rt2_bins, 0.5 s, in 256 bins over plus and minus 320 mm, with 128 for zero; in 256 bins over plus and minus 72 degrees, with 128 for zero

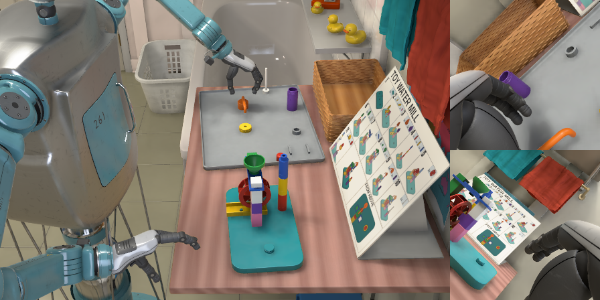R 310 -206 98, 60 30 -74, 66 34 67, 96, tips 15 -12 123, 21 106 124, 4 106 125. L 349 520 95, 0 0 -100, -97 -25 0, 54, tips 15 -12 125, 21 -81 125, 4 -81 126. Base. Camera 578 -925 930, -16 79 -59, 98 18 -4

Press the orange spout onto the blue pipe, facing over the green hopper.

0 128 128 128 128 128 128 0 128 128 128 128 128 128 128 128 128 125 140 124 128 128 129 110 128 128 128 128 128 128 128 128 128 128 128 128
